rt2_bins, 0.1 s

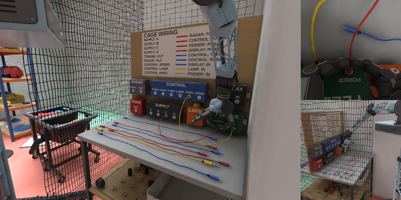R 886 141 48, 7 18 -98, -61 79 10, 1, tips 0 -15 159, 30 126 156, 0 9 161, -30 126 156. Base. Camera 227 -479 390, 38 90 -22, 92 -39 0

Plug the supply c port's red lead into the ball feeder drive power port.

0 126 127 128 128 128 128 237 128 125 128 128 128 128 128 132 128 128 128 128 128 128 128
